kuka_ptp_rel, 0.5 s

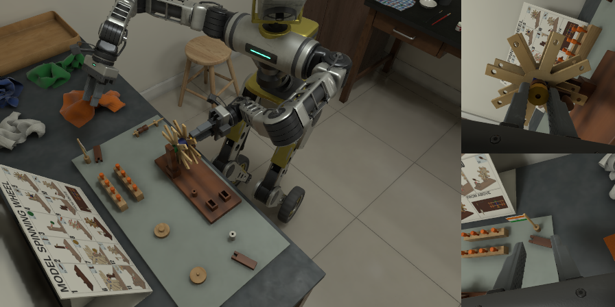R joints 114 71 -103 108 -105 66 50, 532 -339 206, 65 0 -76, -12 -99 -10, 34. L joints 93 3 -126 126 -8 -111 41, 416 -33 135, 97 -24 1, -3 -14 -99, 24. Torso joints 308. Base. Camera 944 473 938, -52 -36 -77, -59 81 2

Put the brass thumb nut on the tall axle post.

R: PTP_REL {A1 0.37, A2 -0.19, A3 0.22, A4 -0.19, A5 0.39, A6 0.48, A7 -0.19}
L: PTP_REL {A1 14.45, A2 -12.23, A3 -9.01, A4 0.39, A5 16.99, A6 0.34, A7 -43.84}
L: GRIP(0.0)
SET_torso({t1 -3.5})
